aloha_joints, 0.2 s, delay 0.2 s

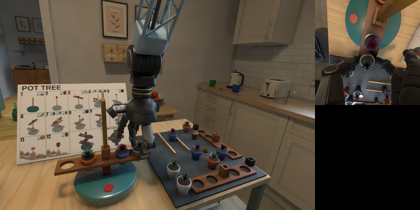R joints -34 43 -28 107 33 37 -9, 681 150 107, 3 2 -100, 100 -8 3, 41, tips 0 -34 175, 30 105 171, 0 30 178, -30 104 172. Torso joints 616. Camera 285 389 399, 75 -59 -29, -60 -80 5
[-0.593, 0.750, -0.482, 1.861, 0.574, 0.650, -0.157, 0.27, 0.000, -0.034, 0.175, 0.030, 0.105, 0.171, 0.000, 0.030, 0.178, -0.030, 0.104, 0.172, 0.616]

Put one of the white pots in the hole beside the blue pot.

[-0.624, 0.700, -0.527, 1.880, 0.558, 0.688, -0.079, 0.38, 0.000, -0.044, 0.175, 0.030, 0.114, 0.166, 0.000, 0.040, 0.178, -0.030, 0.113, 0.166, 0.616]
